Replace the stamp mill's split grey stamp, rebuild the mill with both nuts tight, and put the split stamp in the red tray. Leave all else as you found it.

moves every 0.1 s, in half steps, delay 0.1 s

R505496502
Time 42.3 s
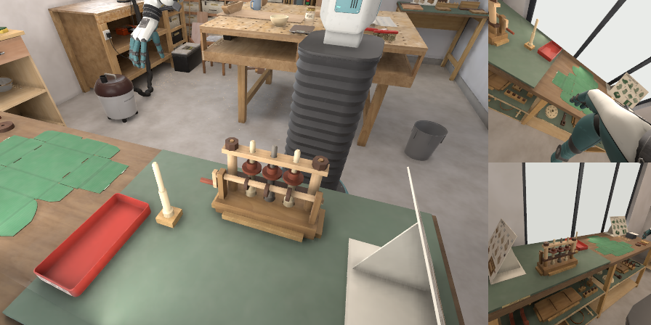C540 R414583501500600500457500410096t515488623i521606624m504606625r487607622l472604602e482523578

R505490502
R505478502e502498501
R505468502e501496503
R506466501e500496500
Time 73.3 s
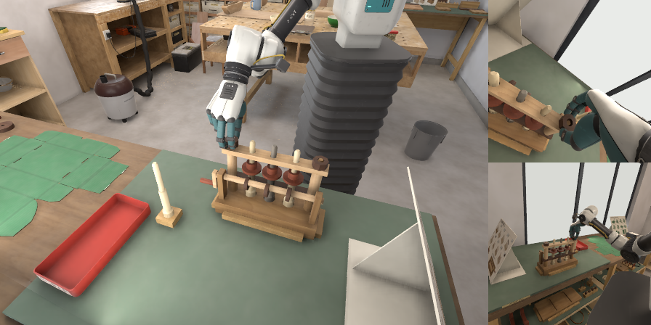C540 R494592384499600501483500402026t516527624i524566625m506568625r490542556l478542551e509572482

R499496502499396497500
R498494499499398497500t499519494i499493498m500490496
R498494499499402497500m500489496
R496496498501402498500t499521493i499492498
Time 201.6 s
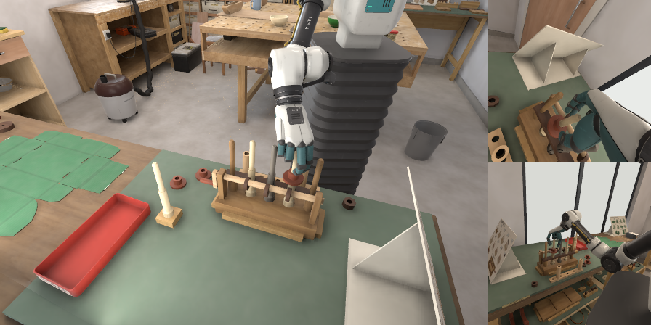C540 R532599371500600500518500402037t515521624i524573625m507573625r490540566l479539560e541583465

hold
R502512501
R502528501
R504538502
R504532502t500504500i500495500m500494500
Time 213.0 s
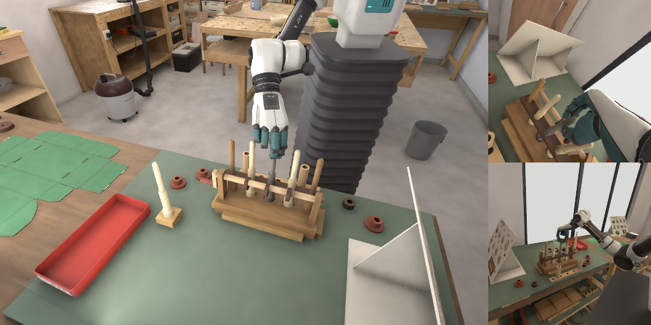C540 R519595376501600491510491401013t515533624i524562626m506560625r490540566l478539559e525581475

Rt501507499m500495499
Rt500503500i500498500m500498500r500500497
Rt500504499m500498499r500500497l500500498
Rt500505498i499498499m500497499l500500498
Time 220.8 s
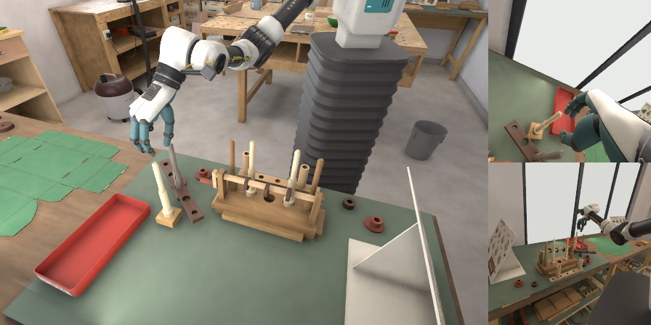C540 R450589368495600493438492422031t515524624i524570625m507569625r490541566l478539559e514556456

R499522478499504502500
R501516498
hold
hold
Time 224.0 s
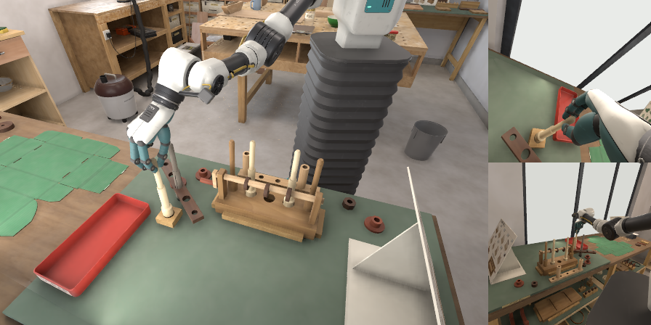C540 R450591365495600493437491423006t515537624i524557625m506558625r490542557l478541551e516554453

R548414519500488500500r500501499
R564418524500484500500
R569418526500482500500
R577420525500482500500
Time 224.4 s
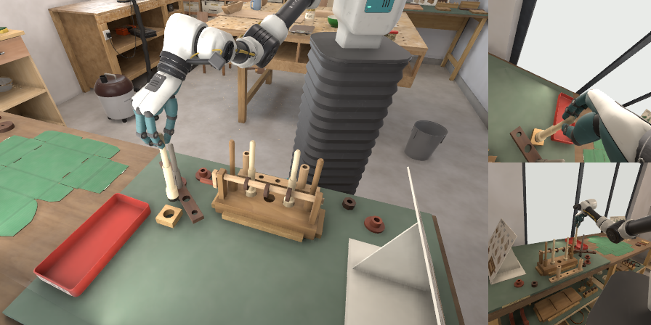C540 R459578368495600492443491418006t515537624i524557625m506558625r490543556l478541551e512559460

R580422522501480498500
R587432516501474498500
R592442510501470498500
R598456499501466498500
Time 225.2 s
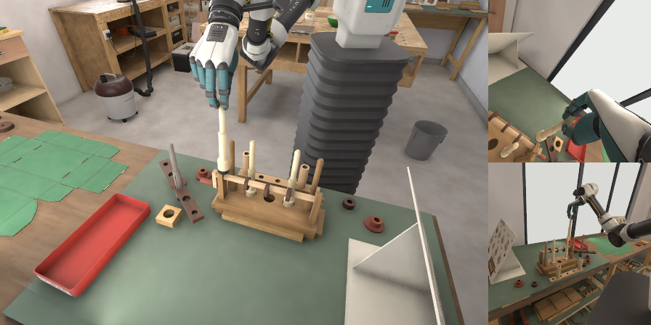C540 R495559369498600491481491402006t515537624i524557625m506558625r490543556l478541551e517562458

R590498493501464498500t499509497
R582502516500470500500
R579510543500476500500
R568524565500484500500
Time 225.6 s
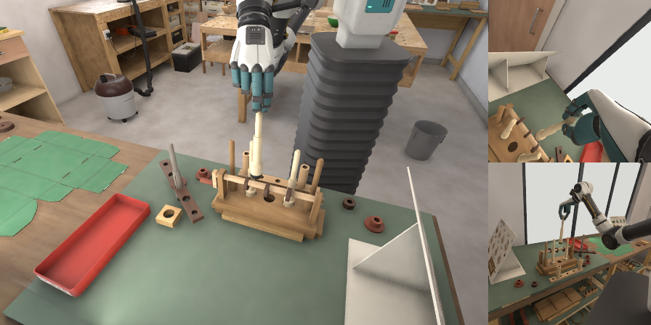C540 R512560369500600491504491400006t515537624i524557625m506558625r490543556l478541551e522567458

R552542575
R540556579501496498500
R534566578
R528568576
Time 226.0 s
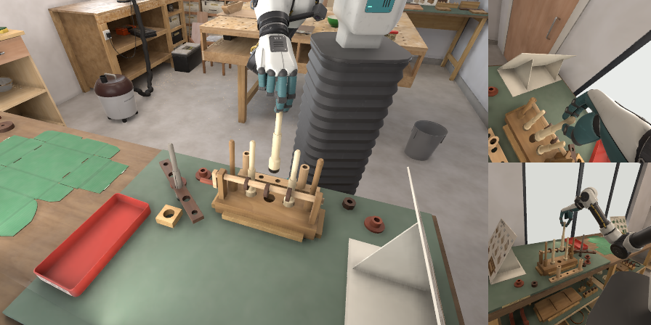C540 R523571385500600491510491401006t515537624i524557625m506558625r490543556l478541551e515574476

R528570576
R526570570
R522570555
R515564535
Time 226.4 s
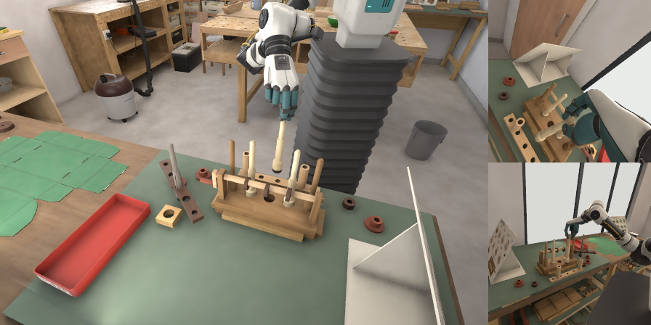C540 R527584398500600491510491401006t515537624i524557625m506558625r490543556l478541551e509576497

R509552515
R505532504
R503514499
hold
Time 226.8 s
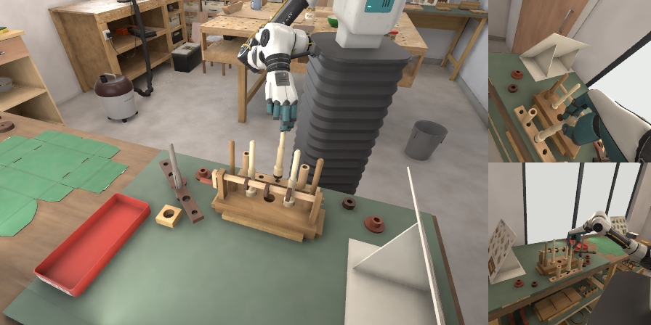C540 R528594401501600491510491401006t515537624i524557625m506558625r490543556l478541551e511579502

hold
hold
hold
hold
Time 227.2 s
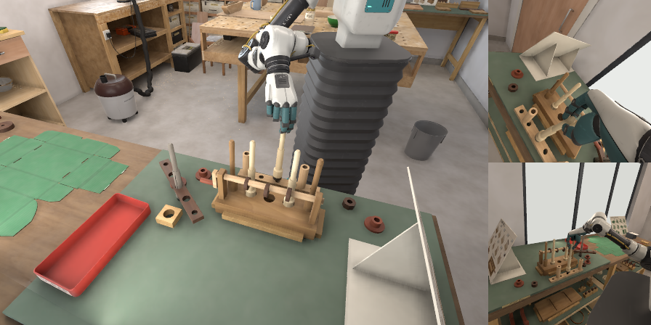C540 R528594401501600491510491401006t515537624i524557625m506558625r490543556l478541551e511579502

hold
hold
hold
R503498497
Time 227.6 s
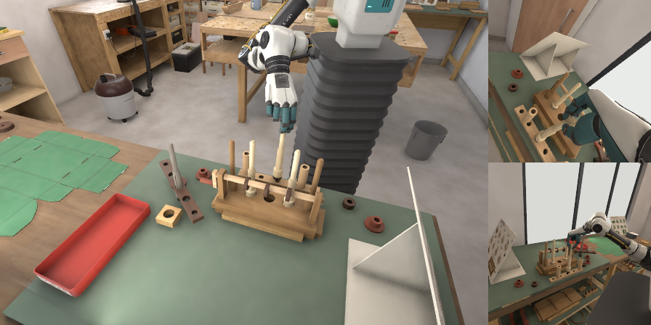C540 R528594401501600491510491401006t515537624i524557625m506558625r490543556l478541551e511579502

hold
R503498497
hold
R503498499
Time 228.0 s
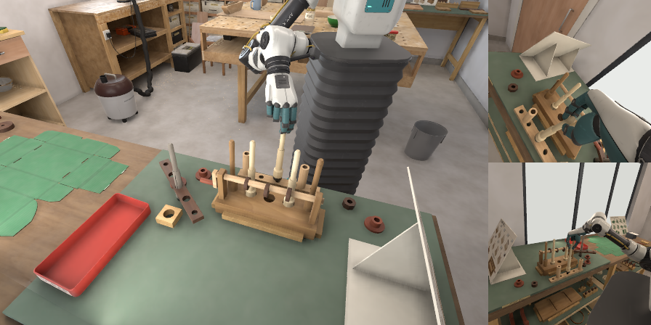C540 R528594401501600491510491401006t515537624i524557625m506558625r490543556l478541551e512579501

hold
R504500500
R506504501
R505510502
R504512502
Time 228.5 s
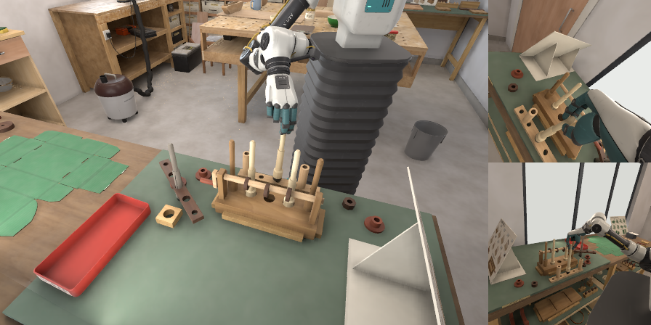C540 R529595401501600491510491401006t515537624i524557625m506558625r490543556l478541551e514581502

R502512501t500505499i499497499m500497499
Rt500501500i500499500m500499500
Rt500498500i500502500m500502500
Rt500496500i500504500m500504500
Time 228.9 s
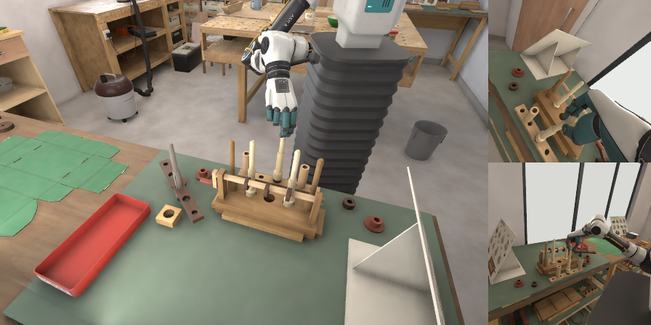C540 R529597401501600491510491401007t515536624i524557625m506559625r490543556l478541551e514581502

Rt500490500i501511500m500510500r500499502l500499501
Rt500489500i500511500m500511500r500500504l500499503
Rt500492500m500507500r500499503
Rr500498506l501499505
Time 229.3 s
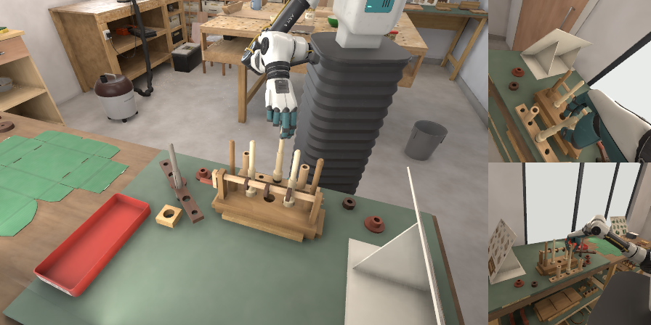C540 R528597401501600491510491401027t515526624i524567625m506569625r490542559l478540553e514581503

Rr500498505
Rr500500504l500500503
Rr500500502l500500502
Rr500500502l500500502
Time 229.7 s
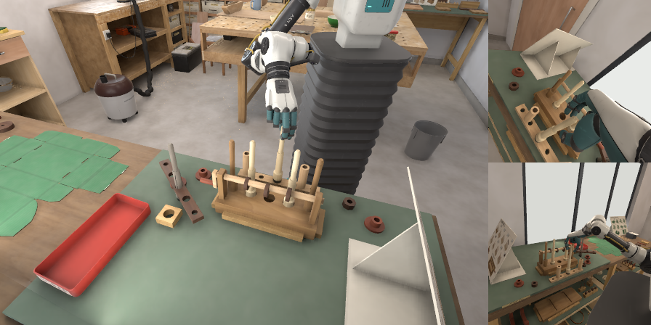C540 R529597401501600491510491401031t514524624i524569625m506570625r490540565l478540558e514581503

hold
hold
R503478499
R503458499
R493436501500508500500
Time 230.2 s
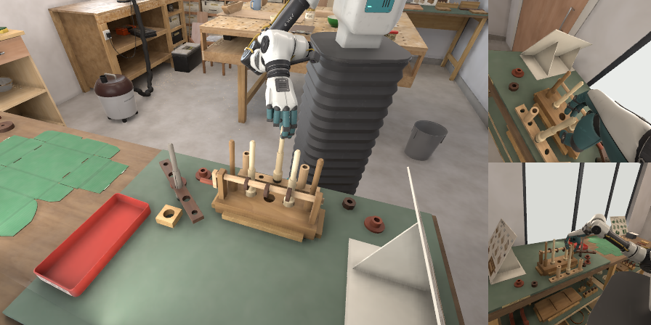C540 R529593401501600491510491401031t514524624i524569625m506570625r490540566l478540559e512579501

R480434502500520496500t501493500i500507500m501507500
R455462504500540491500
R436500507500556489500
R424522508499566487500
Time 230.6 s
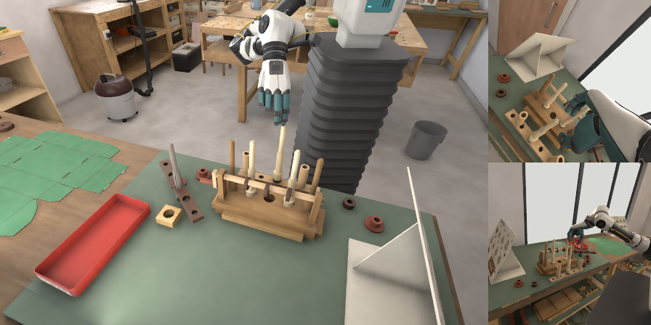C540 R520586402503600491485491402043t515518624i524576625m507576625r490540566l478540559e501569504

R422524508499568487500
R422524508499570487500
R421526507499570487500
R414530506499568487500
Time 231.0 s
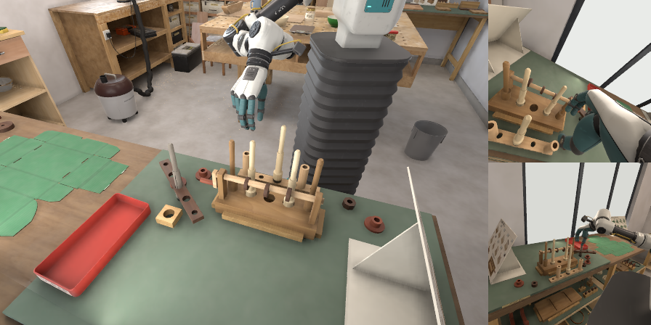C540 R504592404508599487441494419045t515517624i524576625m507577625r490540566l478540559e498564507

R403532501500564489500
R395532496500550491500
R392532488501536494500
R388532482501520498500
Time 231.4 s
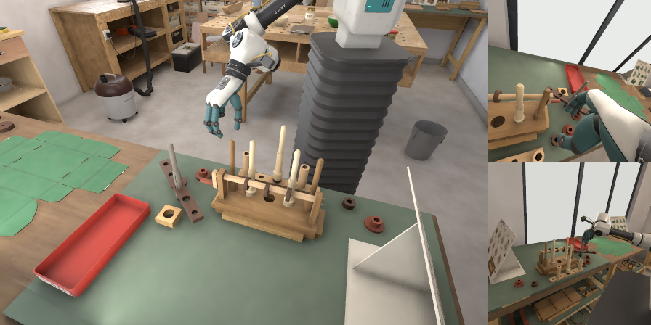C540 R484599403510598484416500445045t515517624i524576625m507577625r490540566l478540559e496562505

R389534475500510500500
R392532473
R395532471
R401538472
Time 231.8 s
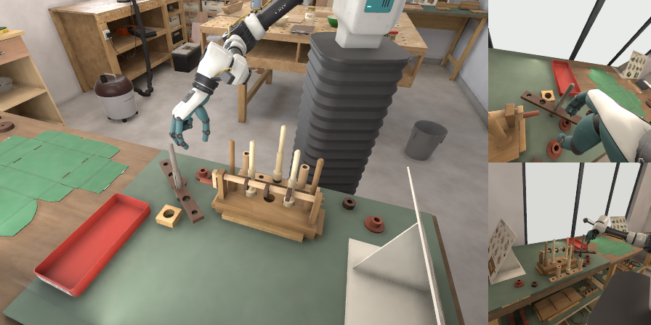C540 R461606398510598484414501449045t515517624i524576625m507577625r490540566l478540559e499565497

R415550474
R451564478
R486570481
R508562486
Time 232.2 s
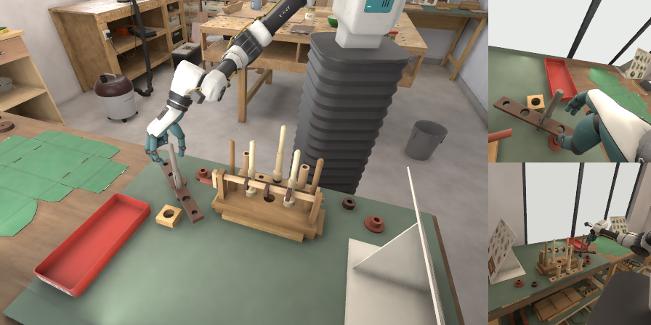C540 R448618394510598484414501449045t515517624i524576625m507577625r490540566l478540559e506569485

R510544491
R508522497
hold
hold
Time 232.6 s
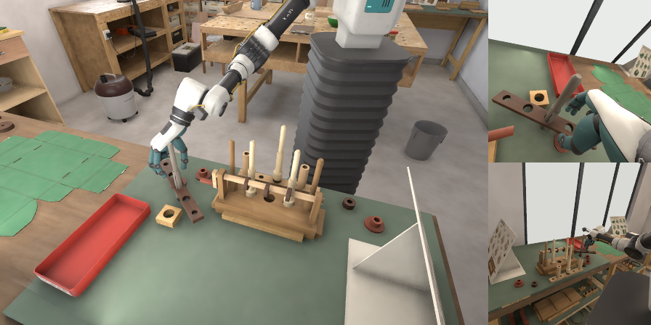C540 R450625392510598484414500449045t515517624i524576625m507577625r490540566l478540559e509572482

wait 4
R503494503
hold
hold
hold
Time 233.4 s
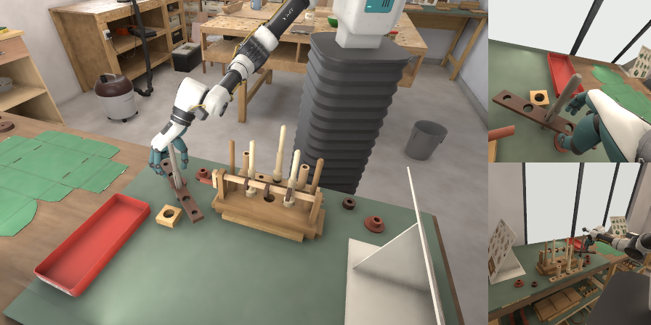C540 R450624392510598484414500449045t515517624i524576625m507577625r490540566l478540559e509572483

R501506498500498500500
R502518495500496500500
R505528493500494500500
R505530493
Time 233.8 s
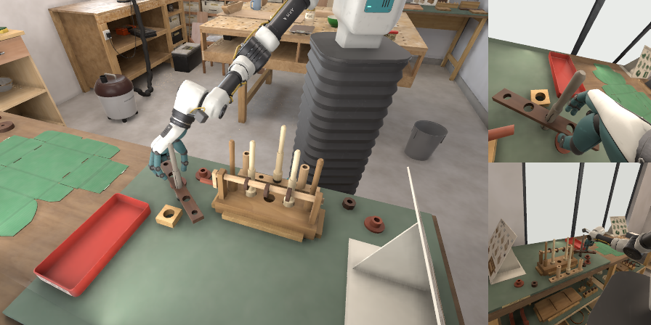C540 R450628392510598484415500447045t515517624i524576625m507577625r490540566l478540559e510572480

R504526495
R505520498t500506500i500495500m500495500
R504510500t500502500i500500501m499500500
Rt500508499i500497500m499497499r500500499
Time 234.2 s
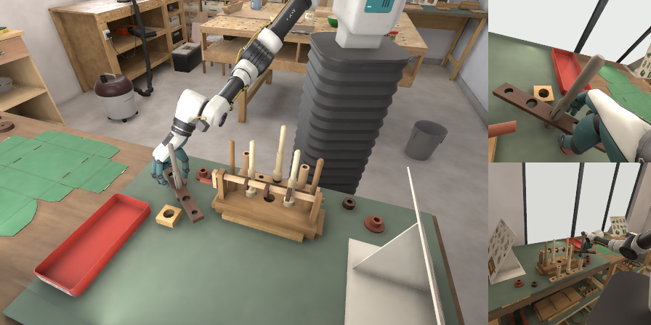C540 R450633390510598484416500446039t516520624i524574625m507574625r490540566l478540559e513573477

Rt499503500i500496500m500496500r500500501
Rm500493501
Rt500501501i500496500m500497501r500500501
Rt500502500i500496500m500496500
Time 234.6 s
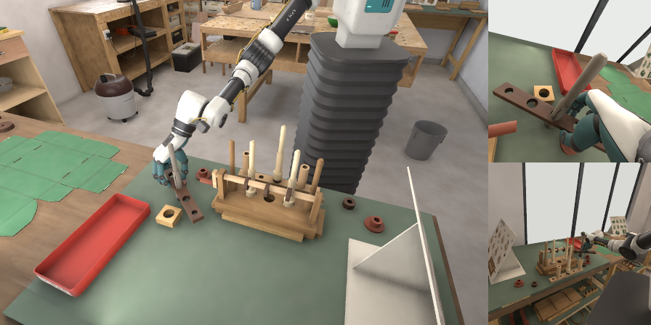C540 R450633390510598484416500446032t515523624i524570625m506570626r490540566l478540559e513573477

Rt500503500i500496500m500496499
Rt500501500i499500500m500499500
Rt501508499i499497500m500497499r500500498
Rt501516496i499494498m500494497r500500497l501500498
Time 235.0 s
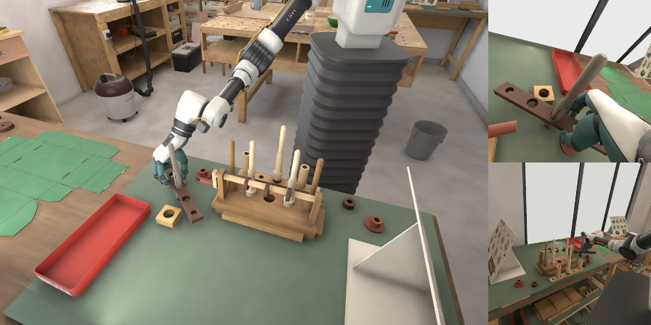C540 R450633390510598484416500446030t515524624i523569625m506568625r490540566l478540559e513573477

Rt502520495i499491498m500491497
Rr500500497l501500497
Rt502519495i499490498m499490497r500500497
Rl500500498
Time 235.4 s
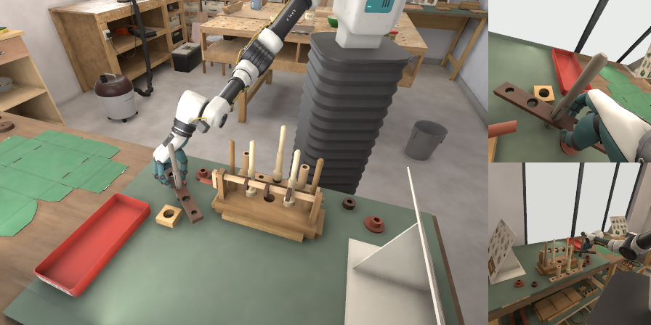C540 R450633390510598484416500446027t515526624i523568625m506568625r490540562l479540556e513573477

Rr500500497l500500498
Rl500500498
hold
R504486502r500501497l500501498
R504466502
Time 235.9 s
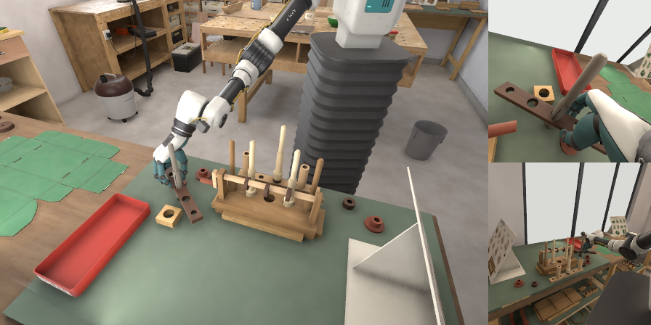C540 R450632390510598484416500446027t515526624i523568625m506567625r490540559l479540553e513573477

R501444503
R501430503t501519494r499501499l500501498
R503422503
R504422502
